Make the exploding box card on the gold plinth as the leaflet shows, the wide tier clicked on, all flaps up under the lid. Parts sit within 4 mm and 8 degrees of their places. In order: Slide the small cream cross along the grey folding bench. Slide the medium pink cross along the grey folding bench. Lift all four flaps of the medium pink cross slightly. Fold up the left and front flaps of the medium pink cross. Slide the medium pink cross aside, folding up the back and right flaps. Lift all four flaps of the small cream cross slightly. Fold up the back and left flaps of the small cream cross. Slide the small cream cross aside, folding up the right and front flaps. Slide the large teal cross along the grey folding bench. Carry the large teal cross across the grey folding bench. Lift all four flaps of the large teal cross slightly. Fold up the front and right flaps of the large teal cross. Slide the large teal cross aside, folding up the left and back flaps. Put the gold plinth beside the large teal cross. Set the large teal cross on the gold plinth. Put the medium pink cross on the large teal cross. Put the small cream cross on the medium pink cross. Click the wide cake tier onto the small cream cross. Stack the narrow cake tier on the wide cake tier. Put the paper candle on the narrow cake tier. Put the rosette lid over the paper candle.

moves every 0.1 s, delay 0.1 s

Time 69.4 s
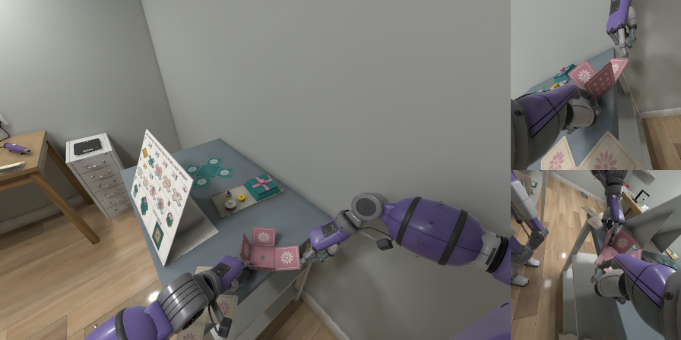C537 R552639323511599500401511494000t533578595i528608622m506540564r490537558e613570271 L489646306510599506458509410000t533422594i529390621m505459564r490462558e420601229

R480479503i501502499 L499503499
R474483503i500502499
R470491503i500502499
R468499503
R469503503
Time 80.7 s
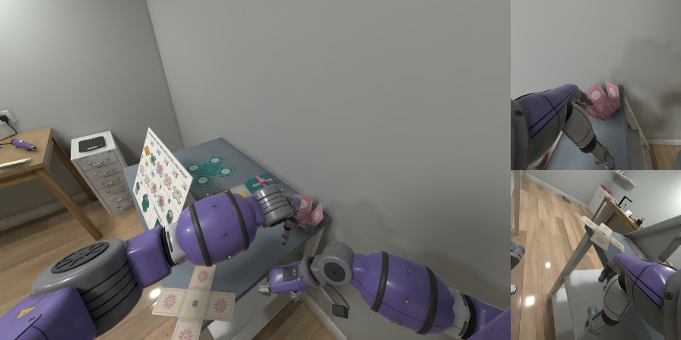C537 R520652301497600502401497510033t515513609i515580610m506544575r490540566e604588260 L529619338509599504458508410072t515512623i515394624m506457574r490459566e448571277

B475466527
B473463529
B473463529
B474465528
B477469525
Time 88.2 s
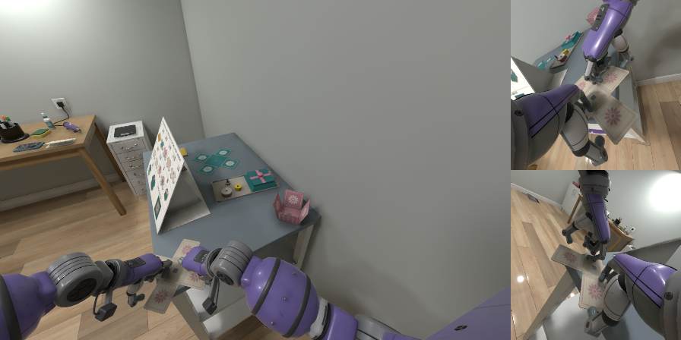C537 R461645312487599507413486547035t515512609i515580610m506544575r490540566e554610265 L432646304494599490451488414033t516487609i516421609m506457574r490459566e389563230

R494483502t501502500
R491482502e495495513 Li499497502
R488482502e495493518 Li499496502
R486483503e492493517
R488487502e493494515
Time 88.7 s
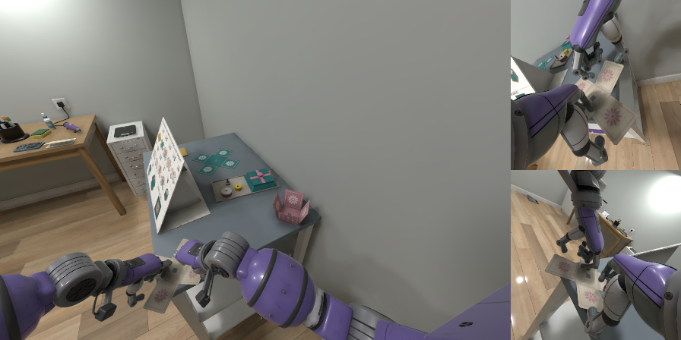C537 R458637313487599507413485547034t514513610i515580610m506544575r490540566e552609270 L431645304494599490451488414033t516487609i515421610m506457574r490459566e389563230

R497489500t502502500
R508493500t502502500 Li499496502
R509495511497506498500e502497507 Li499495502
R503498524495513495500t500499500e488492515 L500504499
R497500533494517493500e480487524 L500504499
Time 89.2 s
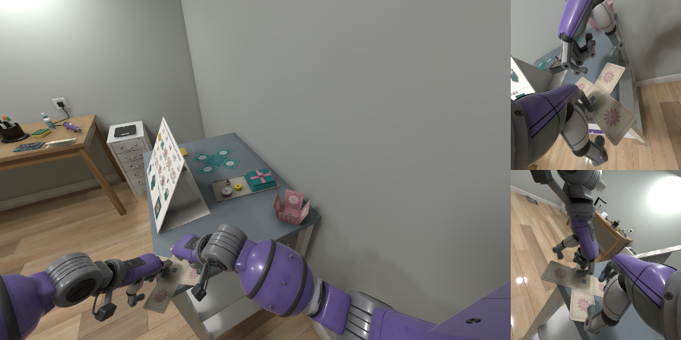C537 R458632314488599506414487549032t516515609i515580610m506544575r490540566e552607274 L432645304494599490451489414033t516487609i515421610m506457574r490459566e389563230

R495503533494517493500t499499500e478486523 Li499495502
R493507532494517494500e473488517
R490512530494517494500 Li499494502
R488517528495517493500
R487520527495516493500
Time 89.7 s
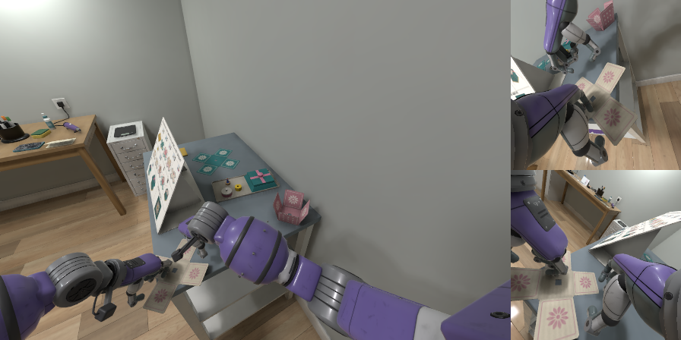C537 R455635330500600497432503573033t515514609i515580610m506544575r490540566e539601284 L432645304494599490451489414033t516487609i515421610m506457574r490459566e389563230

R490523518496512495500 Li499494502
R493524509498508497500
R497517502 Li499493502
R497507498
R499501494
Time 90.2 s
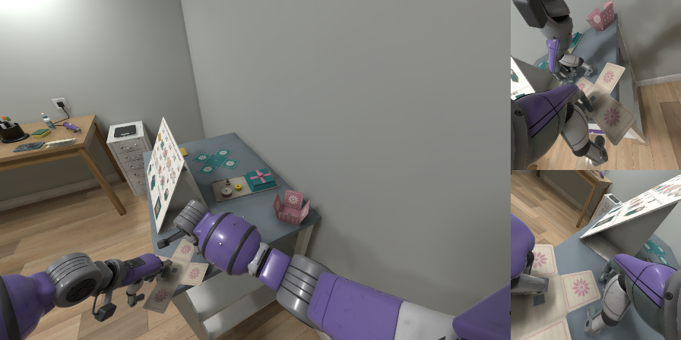C537 R451645337507599489447513584033t515514609i515580610m506544575r490540566e527596285 L432645304494599490451489414033t516487609i515420610m506457574r490459566e389563230

R498501492
R499501494 Li499493502
R499500497
R499497498i500499500
R498493498
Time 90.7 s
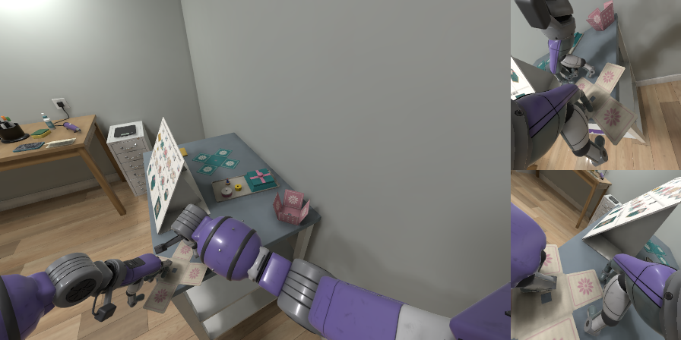C537 R451645335507599490447512584034t515514609i515582611m506544575r490540566e527597283 L432645304494599490451489414033t516487609i515420610m506457574r490459566e389563230

R498487497i500497500 Li499492502
R498484494
R497482491i501496499
R496483489i501495499
R496485487i501494499
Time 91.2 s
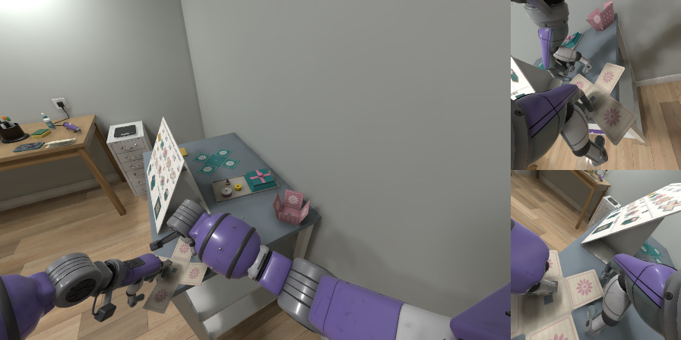C537 R450639333507599491448511584035t515514609i515584611m506544575r490540566e527597284 L432645304494599490451489414033t516487609i515420610m506457574r490459566e389563230

R496487487i501494499
R499491497i501494499
R502494507499498500500i501494500 Li499493503
R505496508499492500500i500498500
R507499501499486500500i499502501 L500503499
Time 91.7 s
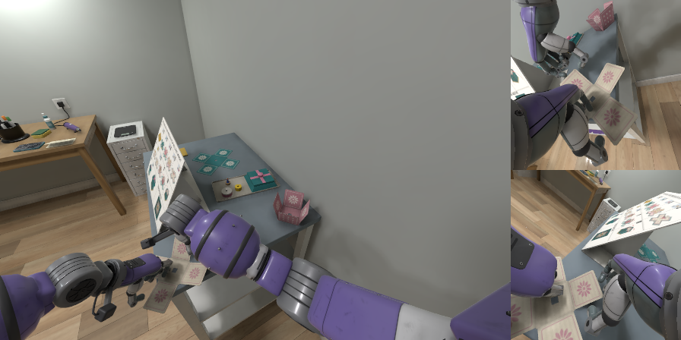C537 R450633331506599490447512584032t515514609i516577610m506544575r490540566e527597284 L432645304494599490451489414034t516487609i515419610m506457574r490459566e389563230

R507501496500482500500i499503501 L500495498499499500500i499494502
R508502495500481500500 L501487497500497500500i499494502
R508501494500480500500e517498508 L503486495503491500500i500498500
R508501494500481500500i500501500 L504492492506487499500i501505498
R508501494500481500500 L505498489507485498500i501506498
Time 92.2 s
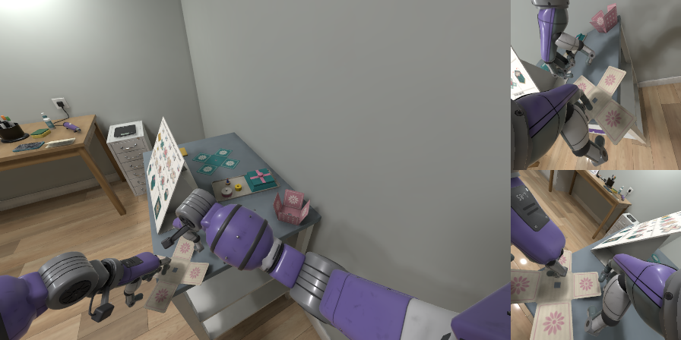C537 R454633330509599492425512565033t515514609i515580611m506544575r490540566e534597287 L432641303495600492455490411037t516487609i514413612m506457574r490459566e388562227

R507501494499481500500 L505500489507485498500
R508501495499481500500 L506501490507485498500e500510482
R508501495500481500500 L505501490507485498500i500501500
R508502494500481500500 L506501491507485498500
R508501494499481500500 L505501491507485499500
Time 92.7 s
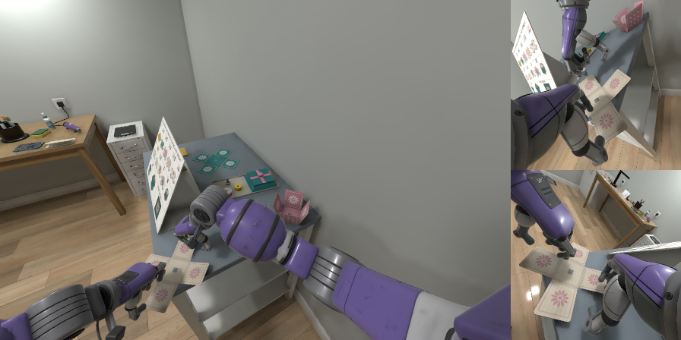C537 R458633327511599496408512536033t515514609i515580611m506544575r490540566e541596290 L435641298499600503480503402034t516487609i515419611m506457574r490459566e387566217

R508502494499481500500 L505502491507486499500
R508502495500481500500 L505502491507486499500
R508502494500481500500 L504501494505491499500
R507501494499482500500
R505501497499488500500
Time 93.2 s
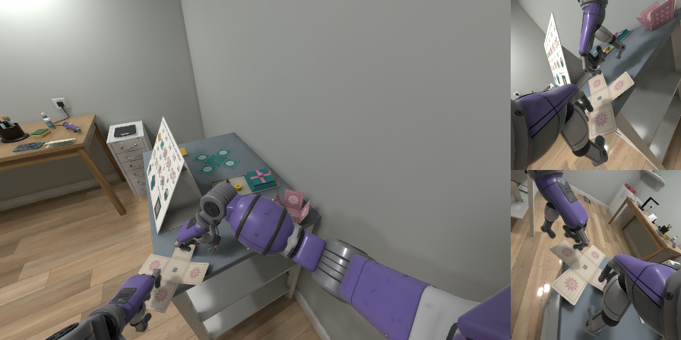C537 R462634324512599500401512503033t515514609i515580611m506544575r490540566e545594293 L438641294499599514503514401033t516487609i515420611m506457574r490459566e390573210

hold
hold
hold
R491514496500499500500 L500509502500498500500
R484528494500498499500 L500516504500496500500
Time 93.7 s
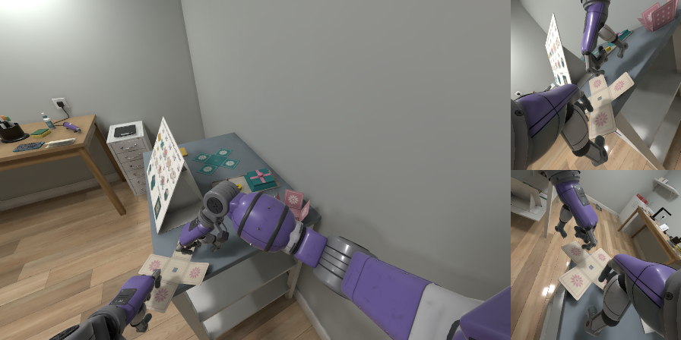C537 R463634323512599501401512493033t515514609i515580611m506544575r490540566e545593294 L438641294499599515503515401033t516487609i515420611m506457574r490459566e390573210

R485532494500498499500 L501514504
R491526497 L500505505
R497516498 L502500506
L502499508
R501504500500499500500 L501500506
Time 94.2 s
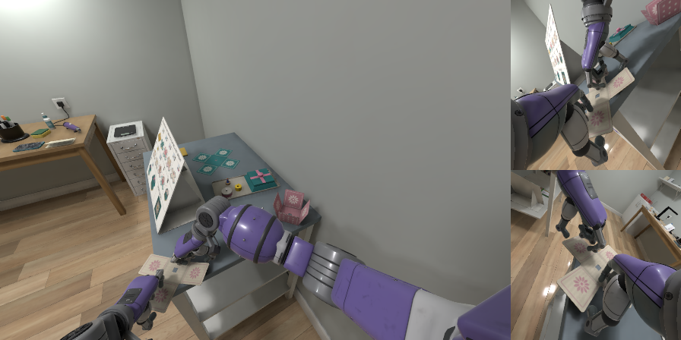C537 R457645321512599501401512491033t515514609i516579609m506544575r490540566e539595291 L438646297499599515507515401033t516487609i515420611m506457574r490459566e392577212

L500499504
Ri499503502 L500495502
L500491502
Ri499504502 L500487504
Ri499505502 L501485506e497493506
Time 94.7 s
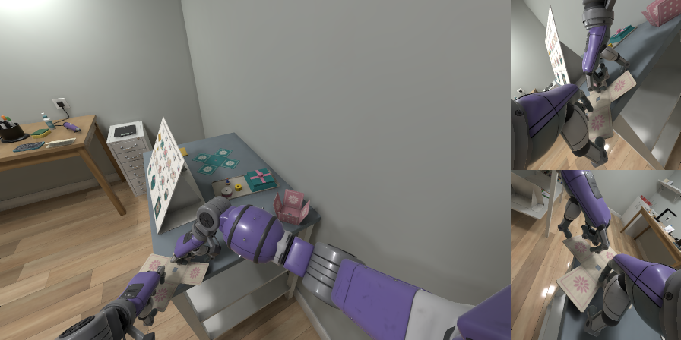C537 R457645322511599501401511490032t515514609i516578609m506544575r490540566e539595291 L438644298499599515507515401034t515488610i515420611m506457574r490459566e392577213

L502483509t500498500e497493509
Ri499505502 L502482511
L503484513t501498499
Ri499506503 L503485513
L500489503t502497499
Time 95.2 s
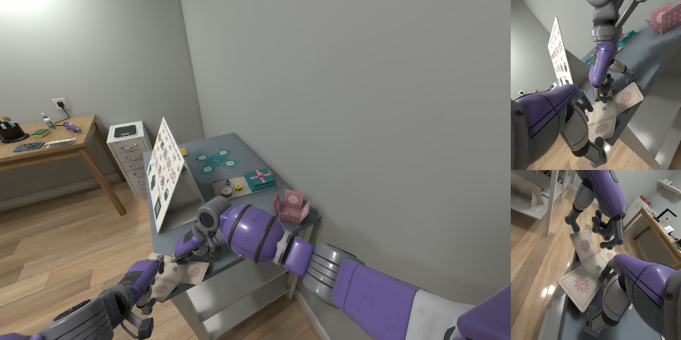C537 R457645322511599501401511490033t515514609i515579610m506544575r490540566e539595291 L439636302499599514507514401035t514488610i515420611m506457574r490459566e391574217

L496493493500498499500
L486496496497493498500t501500500
Ri499506503 L476498507494487498500
L472500517492484498500t500501501
Ri499506502 L473503518491483497500
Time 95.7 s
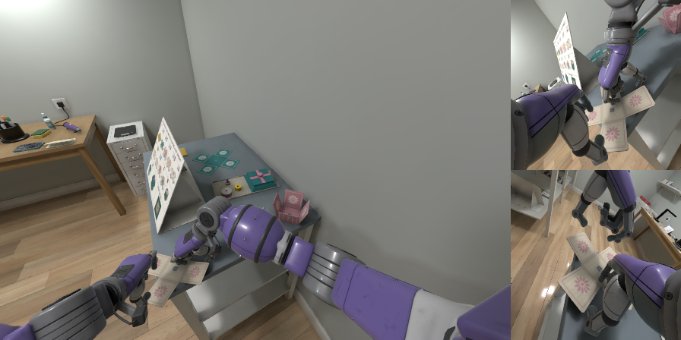C537 R457645322511599501401511490033t515514609i515579610m506544575r490540566e540595291 L434632303499599511516511402033t516486609i515420611m506457574r490459566e390572217

Ri499507502 L474507520491483497500
L477512520491483497500e508503524
L479517523492483498500
Ri499507502 L482520522492484498500
R501505499 L488525517494488498500
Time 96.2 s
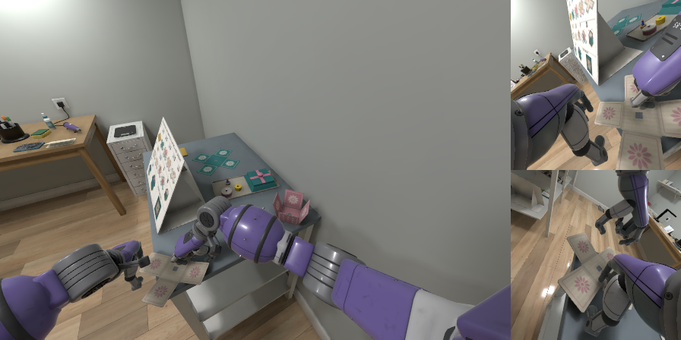C537 R457645322511599501401511490033t515514609i515580610m506544575r490540566e540595291 L422637313504600496545494411033t516486610i515420611m506457574r490459566e393573228

Ri499508502 L494524511496492499500
L499516504
L503506501
L506501499
L508501499
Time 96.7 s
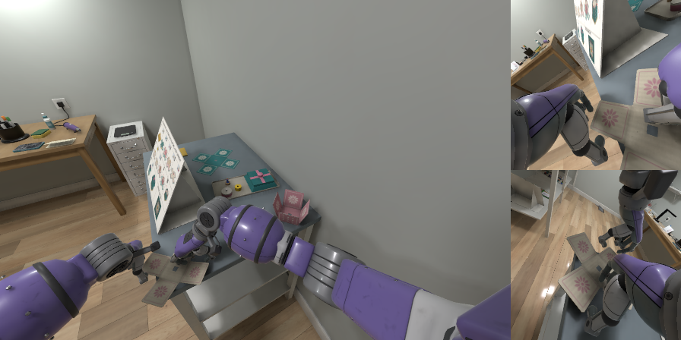C537 R457645322511599501401511490033t515514609i515580610m506544575r490540566e540595291 L419646317507599489556487418033t516486610i515420611m506457574r490459566e398578234

Ri499508503 L505501499
hold
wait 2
Ri499509503 L501501500
L501500500i500502500
L502496500
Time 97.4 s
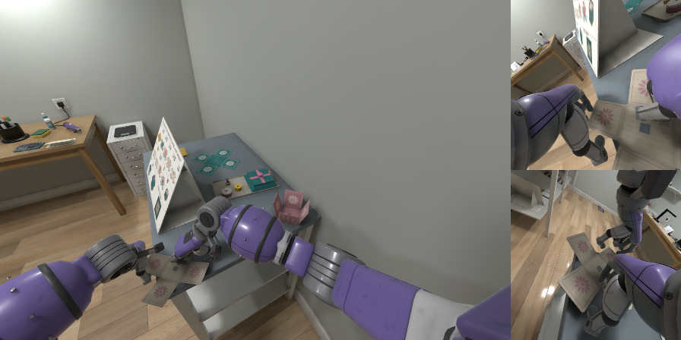C537 R457645322511599501401511490033t515514609i515580610m506544575r490540566e540595291 L421646317507599490556488418034t516486610i515418611m506457574r490459566e399578235

L502492500
L503487500
L505485500i501504499
L508483499e496493503
Ri498510502 L511482499i501505499e497493504
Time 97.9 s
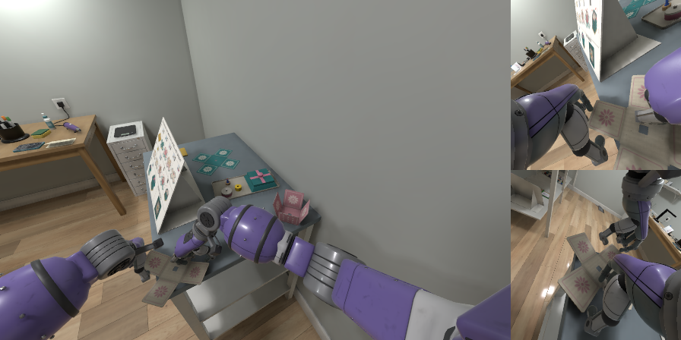C537 R457645322511599501401511490033t515514609i515580610m506544575r490540566e540595291 L422640316506599490556488418034t516486610i515418611m506457574r490459566e398577234

L514484498
L513486498
L503490500i501505500
L491493503i501505500
L485495503500507500500
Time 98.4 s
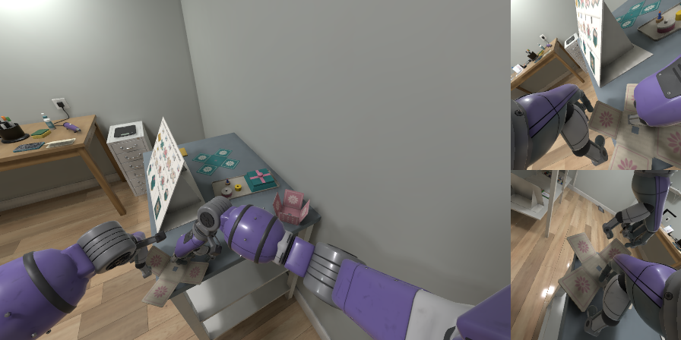C537 R457645322511599501401511490034t515514609i515581610m506544575r490540566e540595291 L426633316507599490556488418032t516486610i516422610m506457574r490459566e397575236

R501503500 L486496501500514500500i500499500
R502492501500500499500 L487498500500518500500i499497500
R504480503499499501500i499509502 L488498500500518499500
R508475507497498505500i500501500 L489497500501518499500
R513477510495497509500i501493499 L489497499501518500500
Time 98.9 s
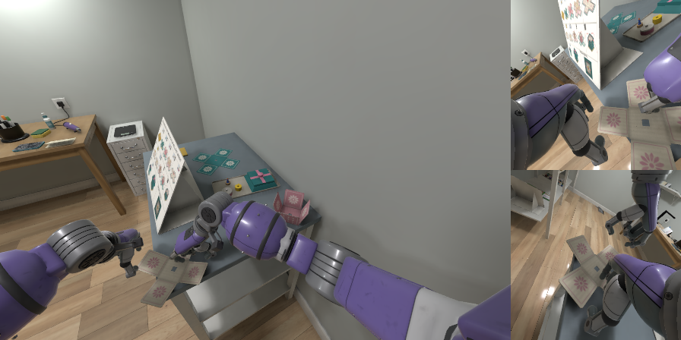C537 R458640322509600500401509489038t515514609i514589612m506544575r490540566e541594292 L419631316504599488533488406033t516486610i515421610m506457574r490459566e393570231

R516481512494496511500i501492498 L489498499500517500500
R515483512495496511500i501494499 L489498500500517500500
R510490508497497507500 L489498500500518500500e494488496
Ri500499500 L489498499500518500500
L489498499500518499500
